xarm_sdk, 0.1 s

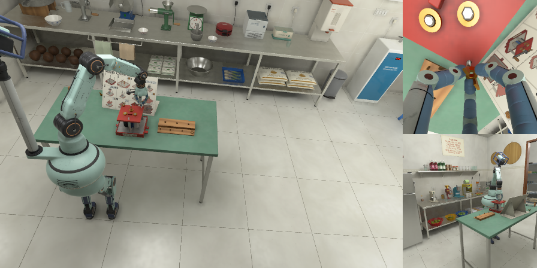R 355 -355 190, -1 3 -100, 100 -2 -1, 13, tips 0 -13 146, 15 8 146, -11 7 146. Base. Camera -1085 -600 1437, 68 -11 -73, -4 -99 11
arm.set_servo_cartesian([354.7, -355.2, 189.8, -179.3, -1.9, 89.0])
arm.set_gripper_position(76)
arm.move_thumb(0.0, -12.9, 146.2)
arm.move_index(14.5, 8.3, 146.3)
arm.move_middle(-11.3, 7.0, 146.2)
base.move(0.0, 0.0, 0.0)

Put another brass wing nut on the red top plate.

arm.set_servo_cartesian([354.8, -362.5, 183.8, -179.2, -1.3, 88.7])
arm.set_gripper_position(3)
arm.move_thumb(0.0, -4.9, 142.3)
arm.move_index(2.6, 2.0, 139.7)
arm.move_middle(-0.4, 3.4, 141.0)
base.move(0.0, 0.1, 0.0)
